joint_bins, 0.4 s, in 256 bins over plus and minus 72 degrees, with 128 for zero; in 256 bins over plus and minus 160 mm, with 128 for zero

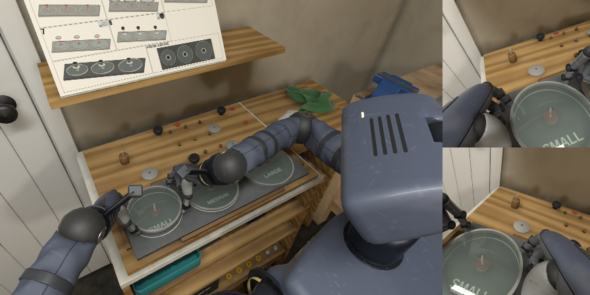R joints 82 8 -81 115 43 -90 111, 442 137 61, 1 41 -91, 100 -3 0, 51, tips 9 2 124, 12 92 125, 6 44 66, -10 43 58, -22 41 52. L joints 80 87 -77 132 77 -51 58, 445 252 62, 0 -41 -91, -100 1 0, 51, tips 9 -3 124, 12 -91 125, 7 -45 63, -10 -43 56, -22 -42 51. Torso joints 523. Base. Camera 11 306 671, 59 -43 -68, -54 -84 5

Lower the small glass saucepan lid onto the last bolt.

127 128 127 128 127 129 128 96 128 128 128 128 128 128 128 128 128 128 128 128 128 128 128 127 128 127 128 127 129 128 95 128 128 128 128 128 128 128 128 128 128 128 128 128 128 128 128 128 128 128
